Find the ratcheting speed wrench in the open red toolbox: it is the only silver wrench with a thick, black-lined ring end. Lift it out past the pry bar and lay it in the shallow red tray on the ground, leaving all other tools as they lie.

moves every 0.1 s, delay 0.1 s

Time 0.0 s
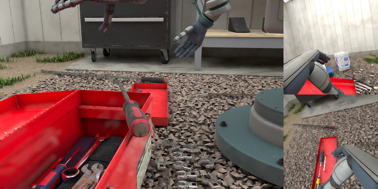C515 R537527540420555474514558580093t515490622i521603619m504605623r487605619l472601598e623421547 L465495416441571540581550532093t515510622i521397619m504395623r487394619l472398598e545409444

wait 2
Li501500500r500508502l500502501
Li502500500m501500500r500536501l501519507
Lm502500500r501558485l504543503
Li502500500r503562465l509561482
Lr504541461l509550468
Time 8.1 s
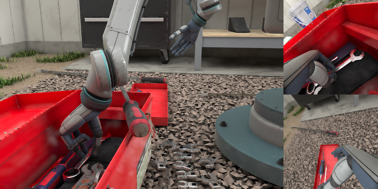C515 R534527561420555474514559580093t515490622i521603619m504605623r487605619l472601598e625423549 L468571397518598502596483477010t515465622i524440622m507440624r492471569l484470559e509454434

L500500500e498473449
L499500500t502482492i498507498m499511495r500500496l500499499e502478447
Le505483446
L499499500501500501500e508488447
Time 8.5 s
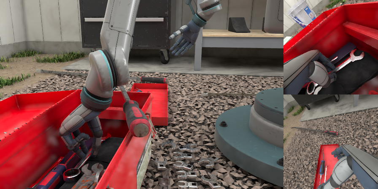C515 R534527561420555474514559580093t515490622i521603619m504605623r487605619l472601598e625423549 L468571396519598502596482477010t516465622i524440622m507440624r492471566l483469557e508443413

L499499500e510494450
L499499500e512497454
Le512501461
Le510504469
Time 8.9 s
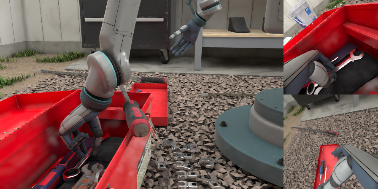C515 R534527561420555474514559580093t515490622i521603619m504605623r487605619l472601598e625423549 L468571396518598503596483477010t516465622i523440622m507441624r492471564l483469556e512440392

Le509503475
Le508503481
L499499500e507503485
Le506503487
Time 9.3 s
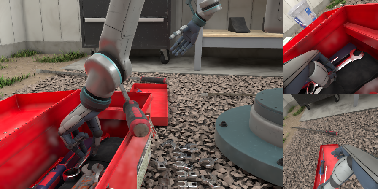C515 R534527561420555474514558580093t515490622i521603619m504605623r487605619l472601598e625423549 L468571397518598503596483477010t516465622i523440622m507441624r492471564l483469556e516441380

Le505501490
L500499499499500500500e504502492
Le504502492
hold
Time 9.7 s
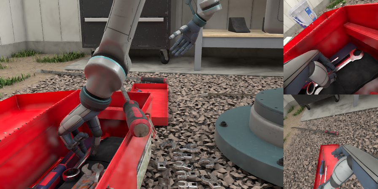C515 R534527561420555474514558580093t515490622i521603619m504605623r487605619l472601598e625423549 L468571397519598503596483477010t516465622i523440622m507441624r492471564l483469556e518443376

L500497500e503500495
L500490498
L499479495
L497464488t501482493
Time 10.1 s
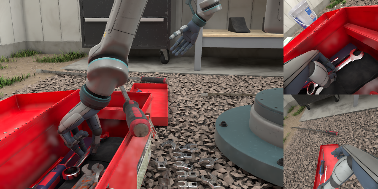C515 R534527561420555474514558580093t515490622i521603619m504605623r487605619l472601598e625423549 L468569396519598503596482477010t516465622i523440622m507441624r492471564l483469556e520442373

L497455484
L499459488
L501469495
L502474499
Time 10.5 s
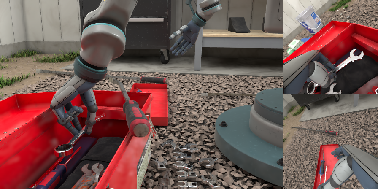C515 R534527561420555474514559580093t515490622i521603619m504605623r487605619l472601598e625423549 L467553391518598503596483477010t515465622i523440622m507440624r492471564l483469556e528430372

L502472500e511477511
L505467502e511471521
L507462506e514466528
L510460512e517465533
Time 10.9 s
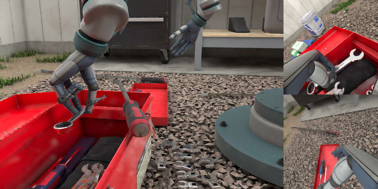C515 R534527561420555474514558580093t515490622i521603619m504605623r487605619l472601598e625423549 L469541392518598503596483477010t515465622i523440622m507440624r492471564l483469556e533419377

L515461523e520466538
L520467534e522470540
L522477542e520477537
L523486547500500499500
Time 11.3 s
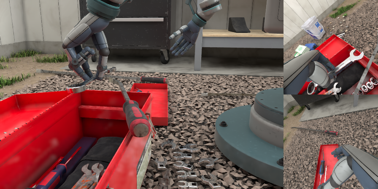C515 R534527561420555474514558580093t515490622i521603619m504605623r487605619l472601598e625423549 L475524401518598503596483477010t515465622i523440622m507440624r492471564l483469556e542405392

L523494549500500498500
L522499549
L521502550500501498500
L520505551
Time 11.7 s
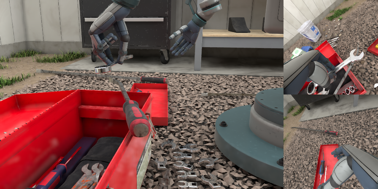C515 R534527561420555474514558580093t515490622i521603619m504605623r487605619l472601598e625423549 L484521422519598502596482477010t515465622i523440622m507440624r492471564l483469556e548399405

L519508550500500499500
L519509551
L518511551
L517513550
